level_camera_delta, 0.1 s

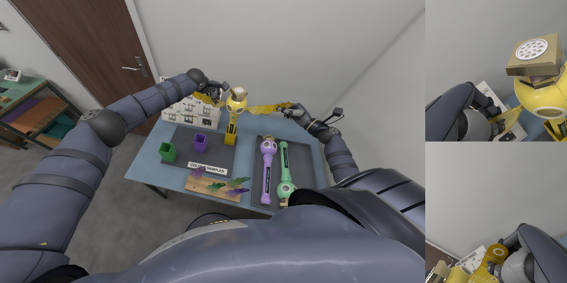R 304 457 481, -95 4 29, 30 7 95, 0, tips 15 41 124, 23 51 125, 3 52 125, -10 43 56, -22 41 51. L 17 476 546, 13 99 5, -36 10 -93, 0, tips 15 -41 124, 21 -51 125, 4 -50 123, -14 -48 121, -28 -50 109. Base. Head -16 57. Camera 810, 0 84 54, 100 0 0

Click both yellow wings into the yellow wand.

R498511500502500507501t508533482i495481490m502491496r500500500l501499501 L500504500499500492500t502470485i497526485m501505497r502505497l500499500 B500500500
